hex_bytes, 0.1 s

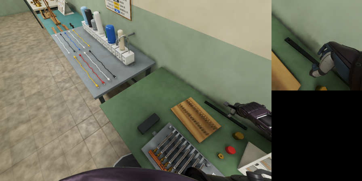R 562 594 271, 2 100 -1, 74 0 68, 22, tips 14 15 90, 14 64 91, 5 36 63, -8 34 56, -18 33 50. Base. Camera 674, 0 80 59, 100 0 0

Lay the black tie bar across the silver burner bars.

80180081F800800800B73800800800800800800800800800800800800800800800800800800
